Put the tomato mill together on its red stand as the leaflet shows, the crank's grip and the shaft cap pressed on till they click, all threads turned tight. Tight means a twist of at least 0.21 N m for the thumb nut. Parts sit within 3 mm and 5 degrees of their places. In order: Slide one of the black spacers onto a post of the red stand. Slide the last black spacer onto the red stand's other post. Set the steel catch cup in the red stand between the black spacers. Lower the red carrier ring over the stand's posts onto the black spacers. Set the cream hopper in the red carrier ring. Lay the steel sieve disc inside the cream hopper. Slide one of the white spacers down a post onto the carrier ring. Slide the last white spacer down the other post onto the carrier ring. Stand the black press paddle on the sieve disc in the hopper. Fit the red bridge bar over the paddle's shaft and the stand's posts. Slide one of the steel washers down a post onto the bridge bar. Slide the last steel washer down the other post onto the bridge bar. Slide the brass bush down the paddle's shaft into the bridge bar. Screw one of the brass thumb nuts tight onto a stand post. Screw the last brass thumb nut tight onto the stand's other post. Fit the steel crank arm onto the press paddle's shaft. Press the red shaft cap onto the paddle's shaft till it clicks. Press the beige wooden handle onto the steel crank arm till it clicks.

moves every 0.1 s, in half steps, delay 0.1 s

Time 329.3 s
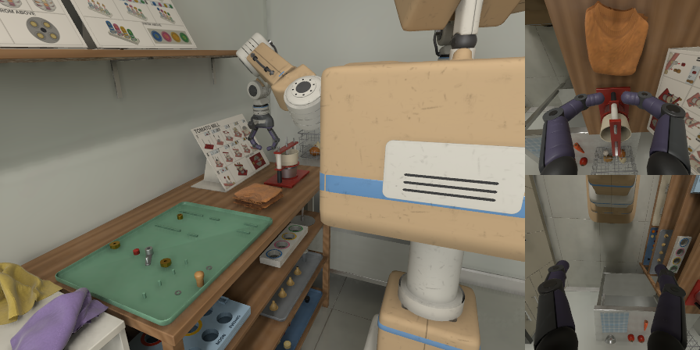C519 R612549452500600500412500547126t500426646i500574647e653471413 L496583551504599511412498547022t500520630i500481631e497497490

B444500500
B453500501
B462500501
B472501500
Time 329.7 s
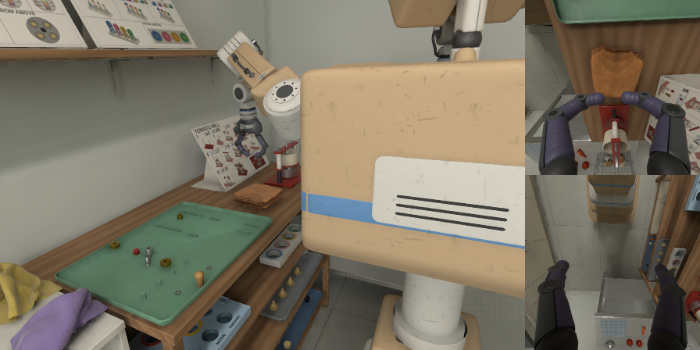C519 R602549432500600500411500547126t500426646i500574647e642471393 L486583531503599511412498547022t500520630i500481631e486497470

B484501500
hold
hold
hold
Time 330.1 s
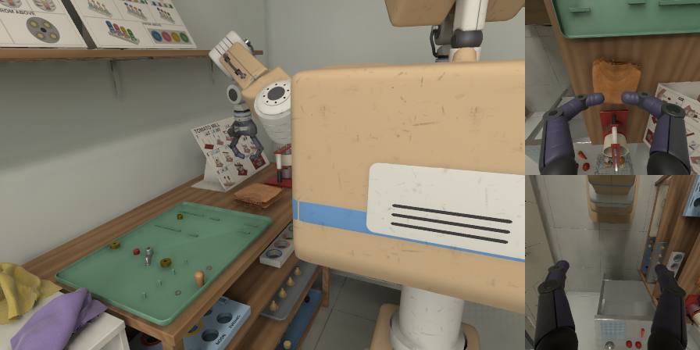C519 R599549427500600500411500547126t500426646i500574647e638471386 L483583526503599511412498547022t500520630i500481631e482497463

hold
hold
hold
hold
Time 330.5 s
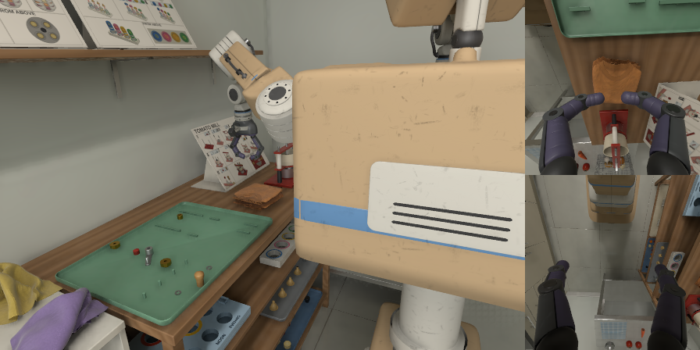C519 R599549427500600500412500547126t500426646i500574647e638471385 L483583526503599511412498547022t500520630i500481631e482497462

hold
L501494496
L497492490
L489496481
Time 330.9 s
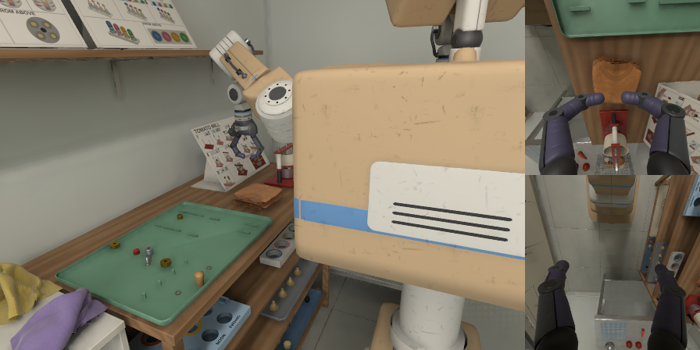C519 R599549428500600500412500547126t500426646i500574647e638471386 L483583526503599511412498547022t500520630i500481631e482497462

L481502470
L469512456500502500500
L461520441500506500500
L456528426498510500500
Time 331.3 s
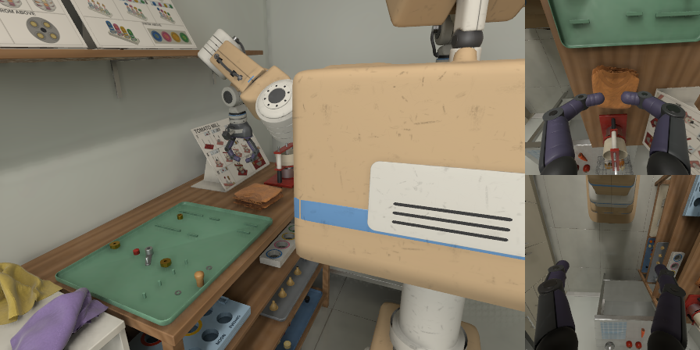C519 R599549428500600500411500547126t500426646i500574647e638471386 L478585520504599511412498548022t500520630i500481631e475496459

L452534414498514502500
L451538406496518503500
L455538402496522503500
L458538399496524503500
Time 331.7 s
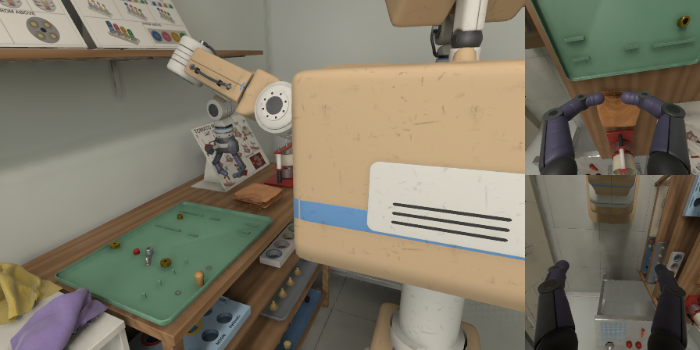C519 R599549428500600500411500547126t500426646i500574647e638471386 L468593502504600509418498557022t500520630i500481631e459499447

L462536399496524503500e458502440
L462534399496524503500
L462532395494524503500
L465532392494522501500
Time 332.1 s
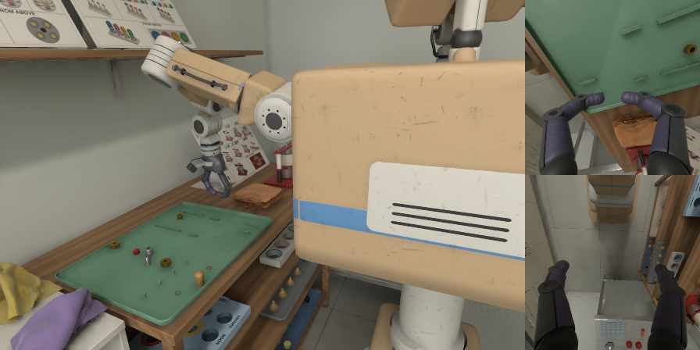C519 R599549428500600500412500547126t500426646i500574647e638471386 L459602482504600507430498571022t500520630i500481631e449500433

L465530392496522503500
L467528392498524502500
L471528389496524503500
L475526390496522503500
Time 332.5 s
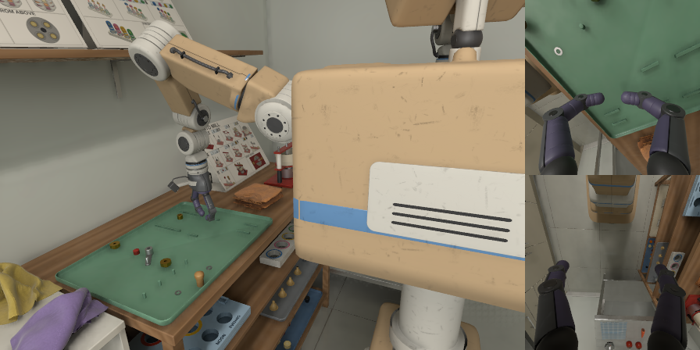C519 R599549428500600500411500547126t500426646i500574647e638471386 L452609459503600504443499582022t500520630i500481631e448493424

L477526388496524503500
L477524388498524502500
L479522390498522502500
L483520391498520502500
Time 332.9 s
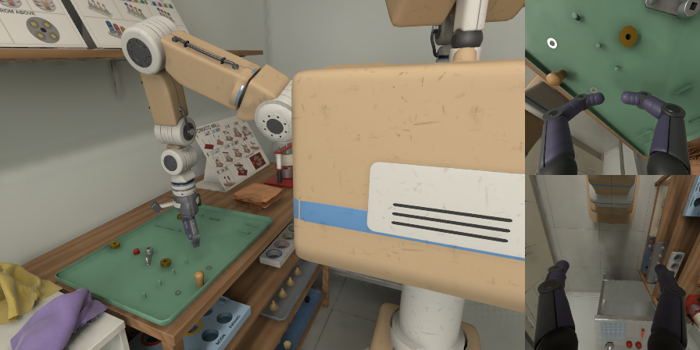C519 R599549428500600500411500547126t500426646i500574647e638471386 L447615436502600502458499591022t500520630i500481631e447491418

L486520395498516502500
L489518404498512502500
L492516420498508500500
L495514440498506500500
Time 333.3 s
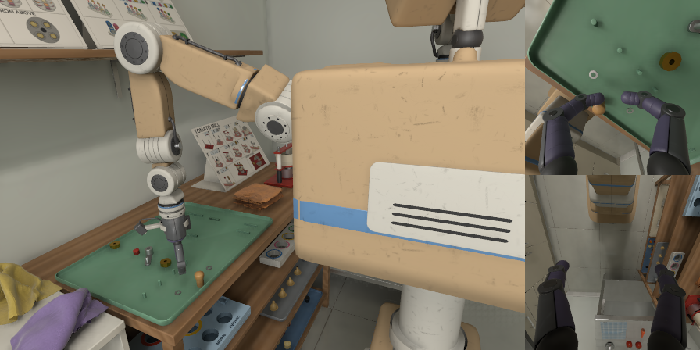C519 R599549427500600500411500547126t500426646i500574647e638471386 L444619416500600501468499595022t500520630i500481631e445492413

L497512456
L500508476500502500500
L500504488500502500500
hold
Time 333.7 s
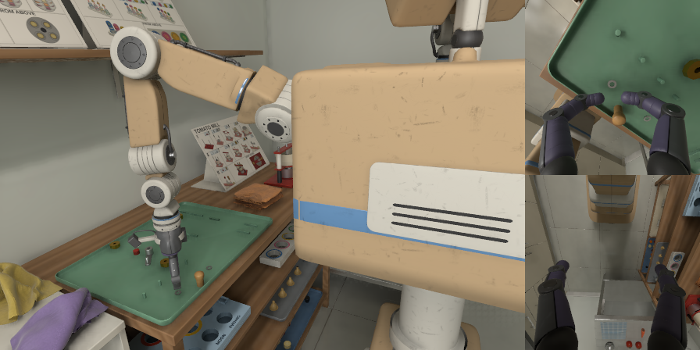C519 R599549428500600500411500547126t500426646i500574647e638471386 L443622409501600500471500596022t500520630i500481631e444495412

hold
hold
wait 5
L500508498500504502500
L500522498500508502500
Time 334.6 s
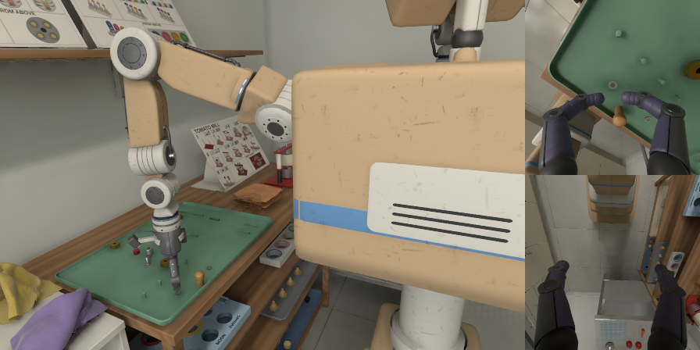C519 R599549428500600500411500547126t500426646i500574647e638471386 L443622409500600500471500596022t500520630i500481631e444496412

L500530498500508500500
L500532498500506500500
L502526498
L502516498e494522503
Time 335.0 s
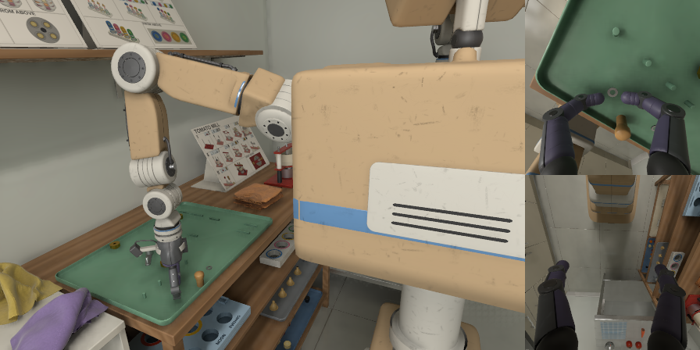C519 R599549428500600500411500547126t500426646i500574647e638471386 L443629409500600500476500597022t500520630i500481631e442502415

L502506498
hold
L500500498
hold
Lt500494501i500504501
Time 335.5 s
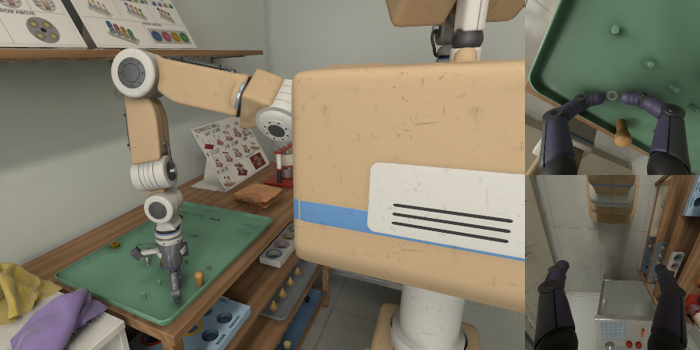C519 R599549428500600500411500547126t500426646i500574647e638471386 L443631409500600500476500597021t500519630i500481630e441505415

hold
Li500505500
Lt500497500i500505500
Li500505500
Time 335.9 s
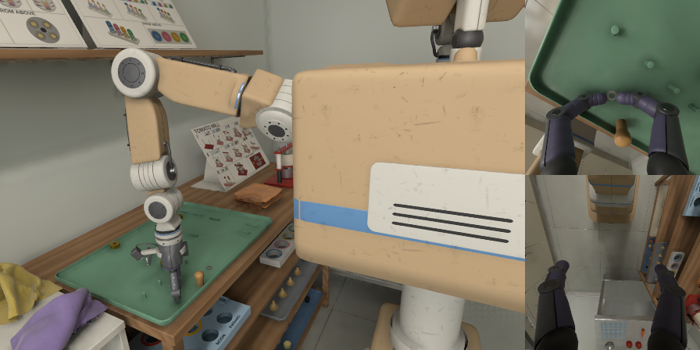C519 R599549428500600500412500547126t500426646i500574647e638471386 L443631409500600500476500597011t500513630i500486630e441504415

Lt500502500i500501500
Lt500500499i500503498
Lt500499498i500504497
Li500504498
Lt500497499
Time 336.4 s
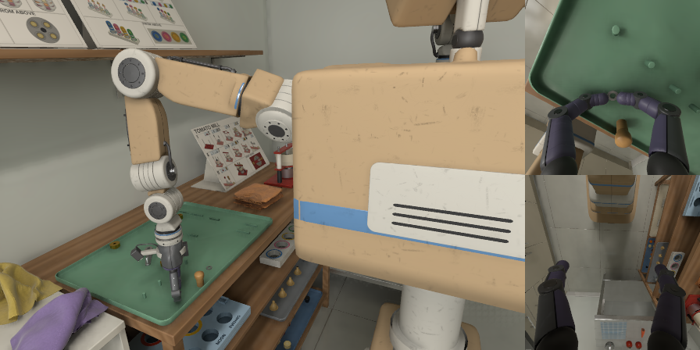C519 R599549428500600500411500547126t500426646i500574647e638471386 L443631409500600500476500597010t500514629i500487630e441505415

L502498498
hold
hold
L502482498
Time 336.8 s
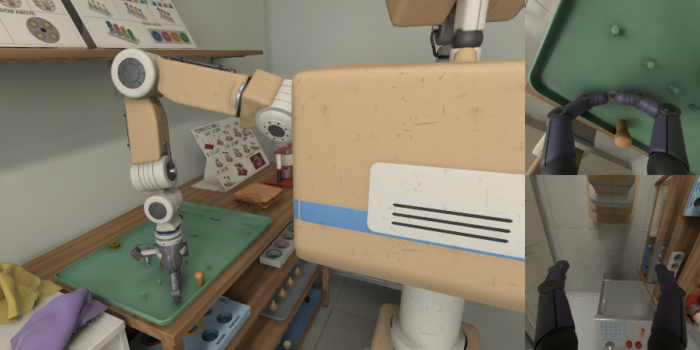C519 R599549428500600500411500547126t500426646i500574647e638471386 L443631409500600500476500597010t500514629i500487630e441505415

L502460498
L501436496
L501424496
L502434498
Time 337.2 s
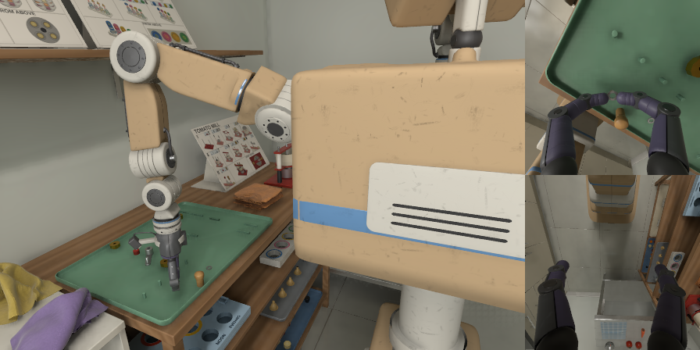C519 R599549428500600500412500547126t500426646i500574647e638471386 L443622409499600500476500597010t500514629i500487630e443497412

L500452498
L500474498
hold
hold
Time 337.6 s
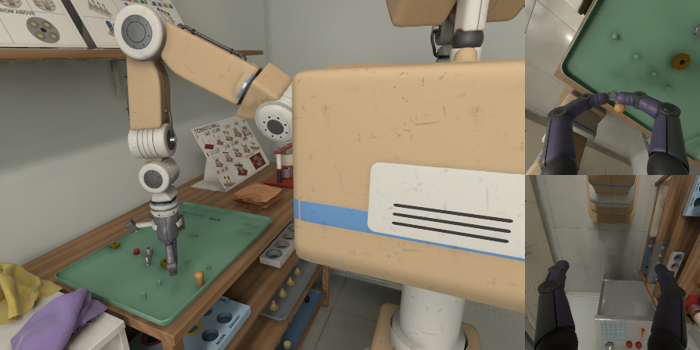C519 R599549428500600500412500547126t500426646i500574647e638471386 L443614409500600500476500597010t500514629i500487630e448487410

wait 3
L500498498
L500500498
hold
hold
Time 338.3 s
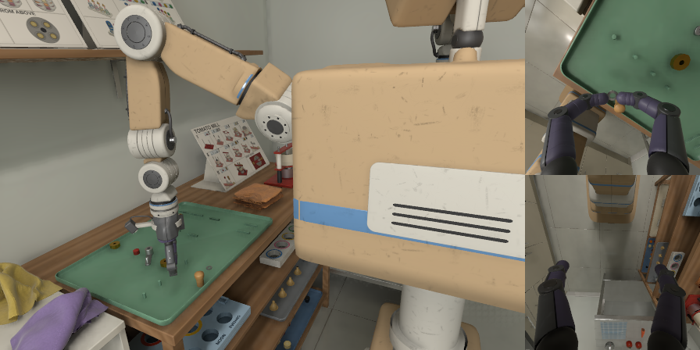C519 R599549428500600500412500547126t500426646i500574647e638471386 L443614409500600500476500597010t500514629i500487630e448487410

hold
B501500500
B506501500
B514502500
B522503500
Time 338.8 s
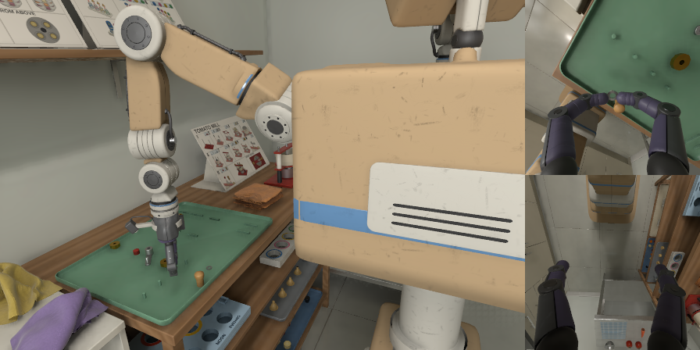C519 R599549428500600500411500547126t500426646i500574647e638471387 L443614409500600500476500597010t500514629i500487630e448487411

B530503500
B535504500
B541505500
B546506500
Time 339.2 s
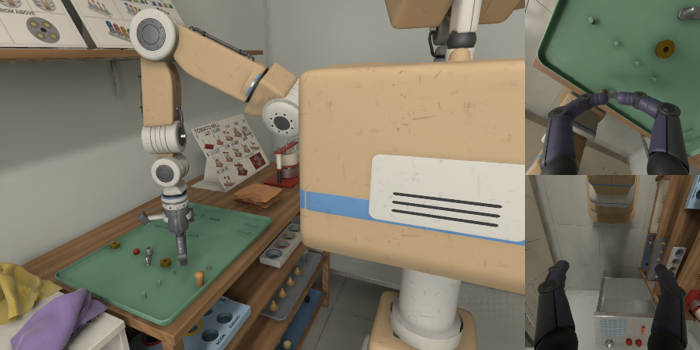C519 R603549439500600500411500547126t500426646i500574647e642471397 L447614420500600500476500597010t500514629i500487630e452487422

B549506500
B552506500
B552506500
B552506499
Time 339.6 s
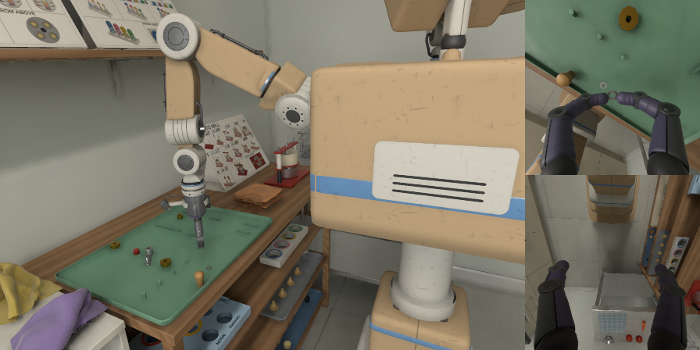C519 R611549458500600500411500547126t500426646i500574647e649471416 L454614439500600500476500597010t500514629i500487630e459487440

B550506499
B548506500
B543506500
B538505500
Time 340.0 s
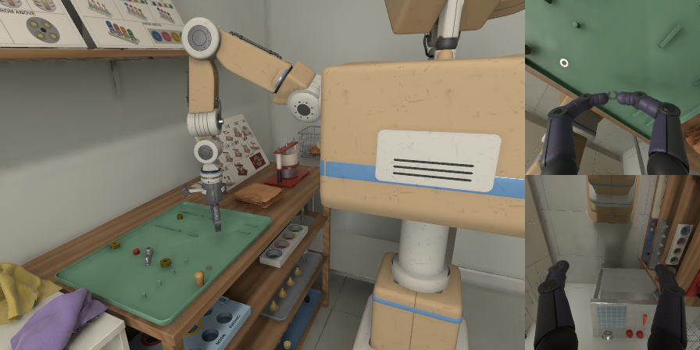C519 R619549479500600500412500547126t500426646i500574647e657471436 L462614460500600500476500597010t500514629i500487630e467487461

B532504500
B526503500
B519502500
B511501500
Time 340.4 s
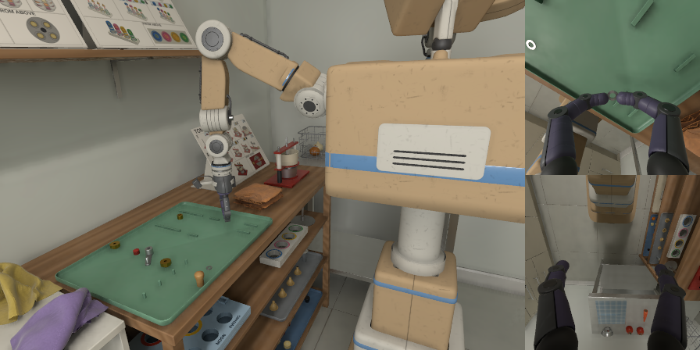C519 R623549492500600500412500547126t500426646i500574647e662471449 L467614473500600500476500597010t500514629i500487630e472487474

hold
hold
hold
hold
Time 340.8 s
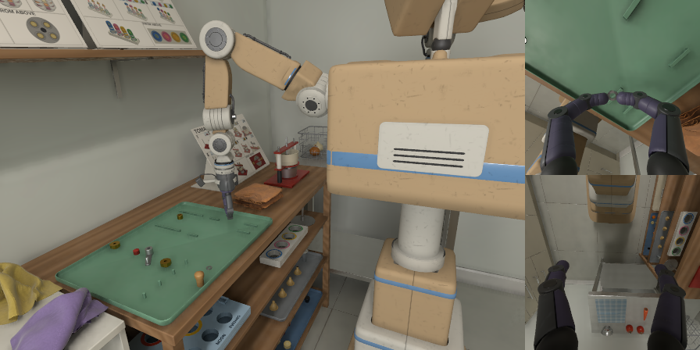C519 R624549494500600500412500547126t500426646i500574647e663471452 L468614475500600500476500597010t500514629i500487630e473487476

hold
L502494500
L502492502
L506490511
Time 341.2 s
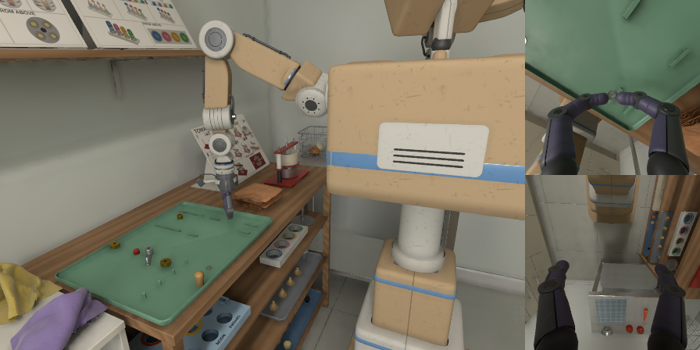C519 R625549494500600500412500547126t500426646i500574647e663471452 L468614476500600500476500597010t500514629i500487630e473487477

L512488524
L519488542500498500500
L525490559500496500500
L532490574500490500500
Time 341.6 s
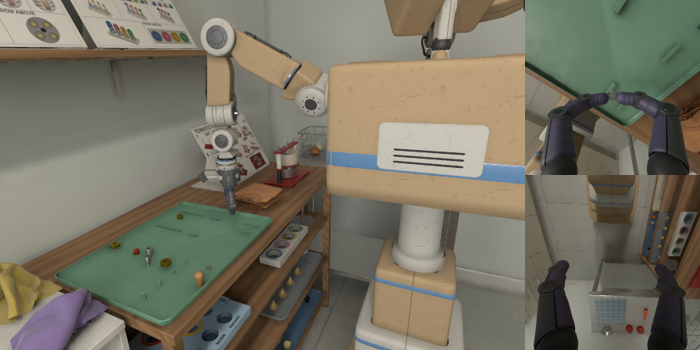C519 R624549494500600500412500547126t500426646i500574647e663471452 L470612481500600500476500597010t500514629i500487630e475485479

L538488587502486500500
L541484593502482500500
L541480595500478500500
L541478597500478500500
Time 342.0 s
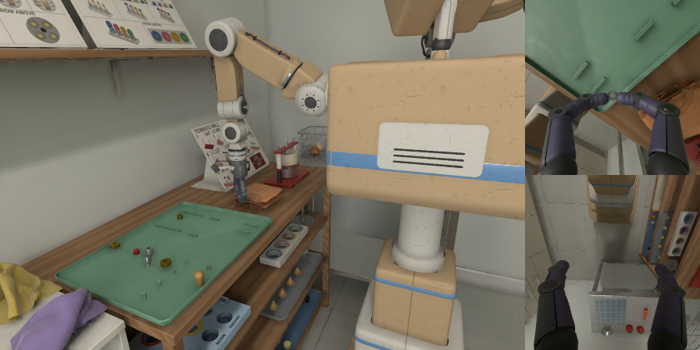C519 R624549494500600500412500547126t500426646i500574647e663471452 L478610499500600500467500594009t500513629i500487630e477484486

L544476601502476500500
L541472599502476500500
L541468597500476500500
L541466597500478500500
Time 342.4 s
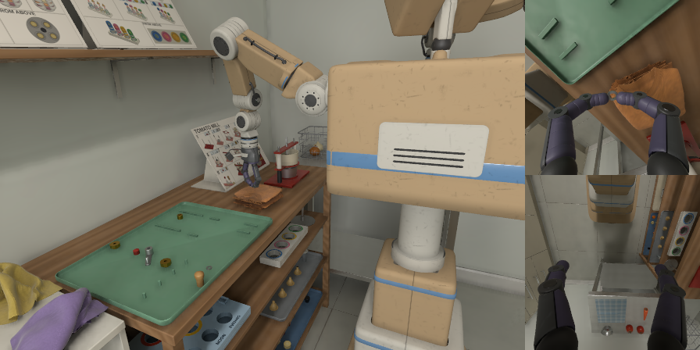C519 R624549494500600500412500547126t500426646i500574647e663471452 L486605520500600500451500587009t500513629i500487630e479485494

L543464597502478500500
L543462595502476500500
L541460593502476500500
L541458593502478500500
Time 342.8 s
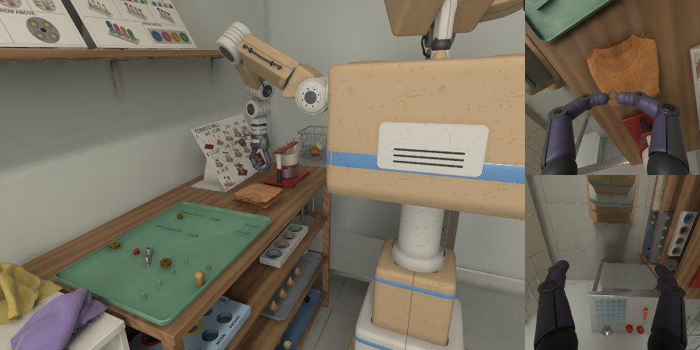C519 R624549494500600500412500547126t500426646i500574647e663471452 L495598540500600499437500578009t500513629i500487630e483488503

L541456595502478500500
L541454593502478500500
L540454591502478500500
L540456587502482500500
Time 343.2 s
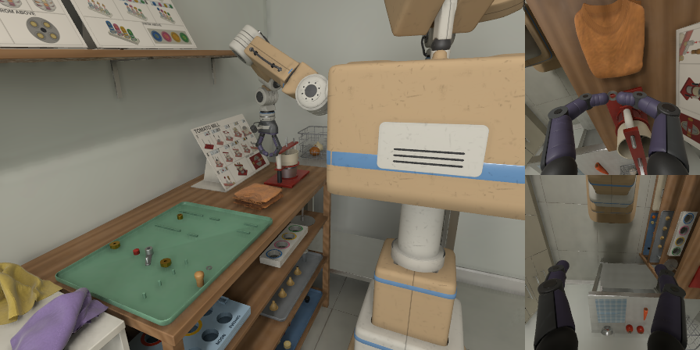C519 R624549494500600500412500547126t500426646i500574647e663471452 L503590560499600499425500566009t500513629i500487630e492489514

L537462581502486500500
L534472574502490498500
L527484559502492498500
L518500538502494500500
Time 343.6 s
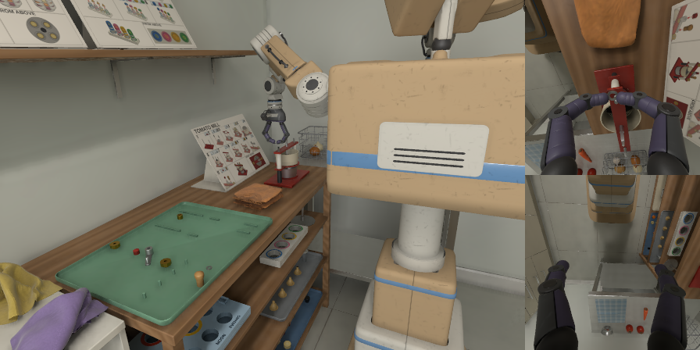C519 R625549494500600500412500547126t500426646i500574647e663471452 L511583578500600499418501557009t500513629i500487630e507489525

L511512519
L505512507
L500504500
L499500496
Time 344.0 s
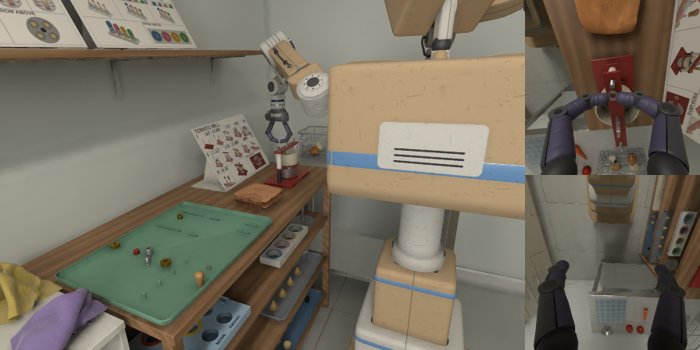C519 R624549494500600500412500547126t500426646i500574647e663471452 L514585585500600499416501555009t500513629i500487630e512493529

hold
hold
hold
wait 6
L499498492500498502500
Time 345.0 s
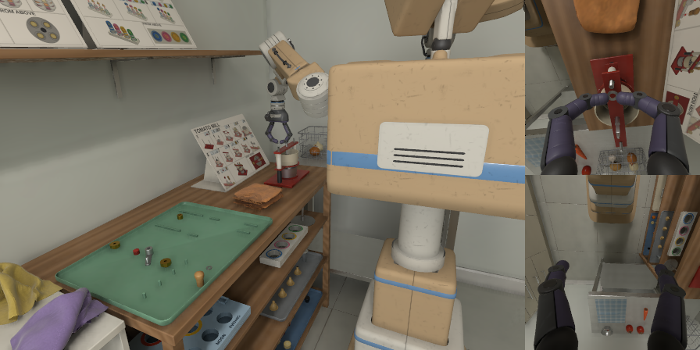C519 R624549494500600500412500547126t500426646i500574647e663471452 L513585585500600500416500555009t500513629i500487630e512493529

L498500488
L498500486500500502500
L498504488
L499506492500500502500
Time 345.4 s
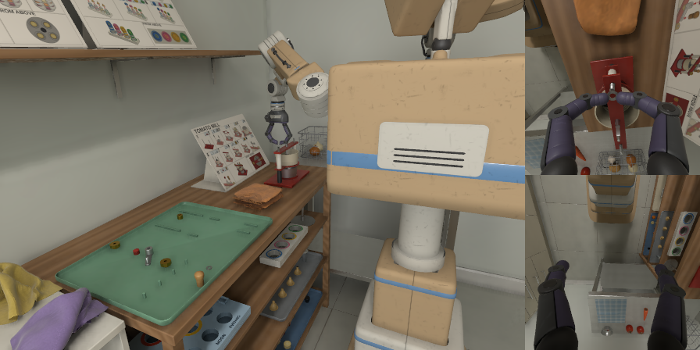C519 R624549494500600500412500547126t500426646i500574647e663471452 L513586583499600500416499554009t500513629i500487630e511493529

L501506496
L502504498
L499502496
L499500496
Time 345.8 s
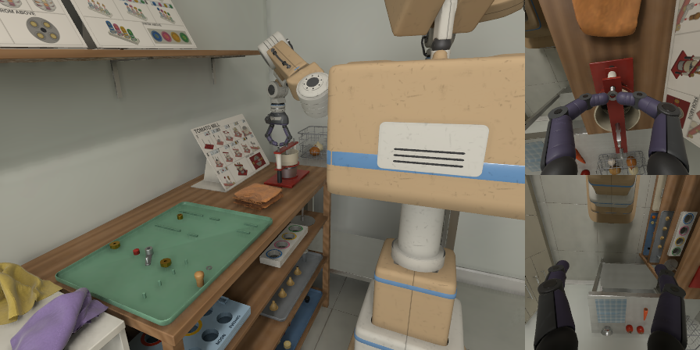C519 R624549494500600500412500547126t500426646i500574647e663471452 L513588583498600500416499554009t500513629i500487630e511493529

hold
hold
L501496496
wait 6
L501500496
L501504496
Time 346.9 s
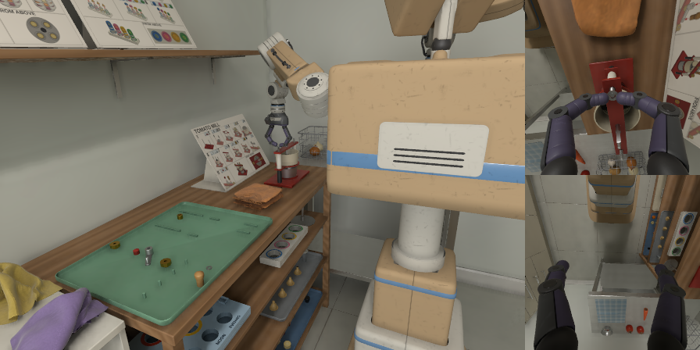C519 R624549494500600500412500547126t500426646i500574647e663471452 L513588583498600500416499554009t500513629i500487630e511494529

L501508496
L501512496
L501514496
L501514496500500500500
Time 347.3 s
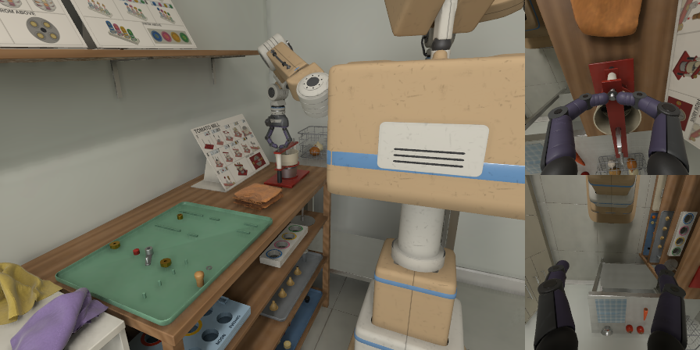C519 R624549494500600500412500547126t500426646i500574647e663471452 L513591583498600500416499554009t500513629i500487630e511495530

L499508496
hold
hold
hold
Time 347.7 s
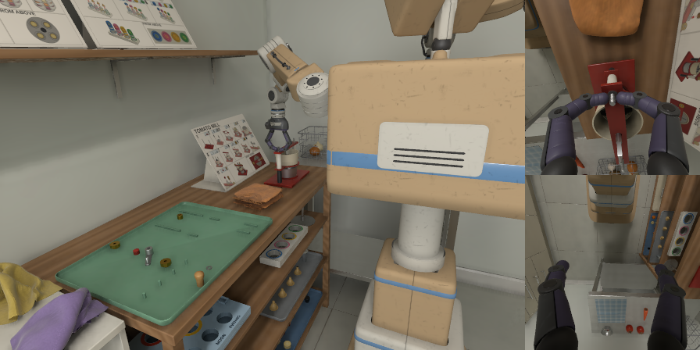C519 R624549494500600500412500547126t500426646i500574647e663471452 L513593583498600499416499554009t500513629i500487630e511496530

hold
hold
L502496498
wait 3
Lt500499499i500502499
Lt500499500i500501500
Lt500502500i500498500
Lt500505500i500495500
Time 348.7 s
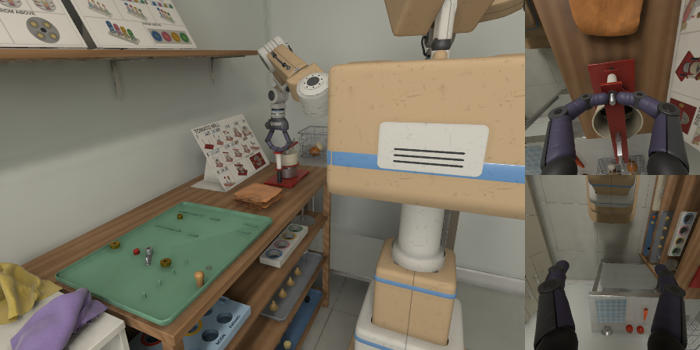C519 R624549494500600500412500547126t500426646i500574647e663471452 L513593583498600499416499554009t500513629i500487630e511496530

hold
Lt500504500i500496500
Li500497501
Lt500501501
hold
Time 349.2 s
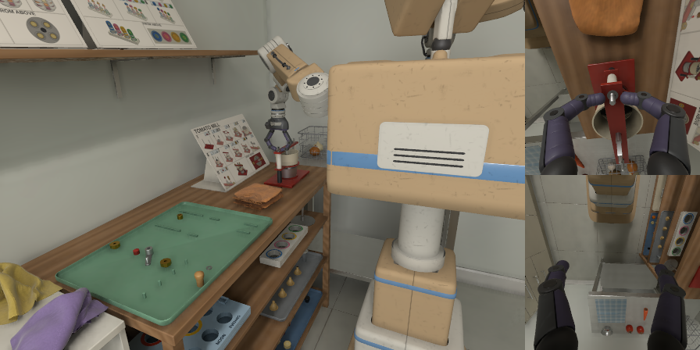C519 R624549494500600500412500547126t500426646i500574647e663471452 L513593583498600499416499554021t500519629i500482630e511496530

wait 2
L501480496
L501468494
L495476479
L486498460
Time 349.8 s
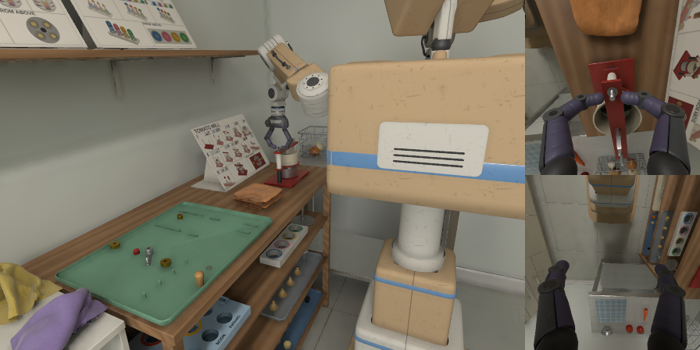C519 R624549494500600500412500547126t500426646i500574647e663471452 L513590583498600500416499554022t500519630i500481631e511495529

L476520437500494500500
L469534420500486500500
L466542408500476500500
L466542408500468500500e431520458
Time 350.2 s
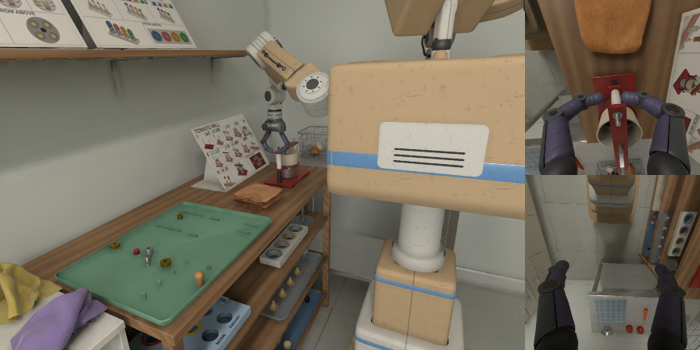C519 R624549494500600500412500547126t500426646i500574647e663471452 L508594571498600500414499550022t500519630i500481631e500494523

L465540406500462500500
L465536402498460500500
L467534402498462500500e443524448
L467534404500462500500e460506449
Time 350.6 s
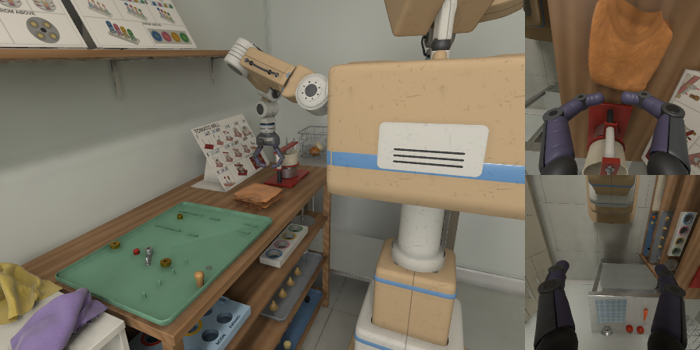C519 R624549494500600500412500547126t500426646i500574647e663471452 L500603552499600500404499526022t500519630i500481631e483499512

L465530402500462500500e472488452
L462528399500462500500e483480458
L462524399500462500500
L462520399500462500500
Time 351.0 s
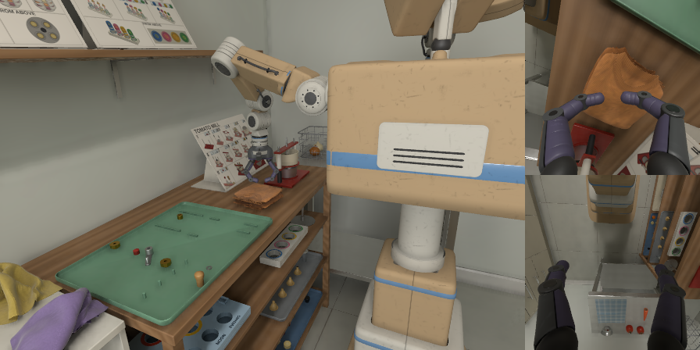C519 R625549494500600500412500547126t500426646i500574647e663471452 L493610532499600500400499499022t500519630i500481631e477497501

L462518397498460500500
L462516397500460500500
L462512397500462500500
L462506397500462500500
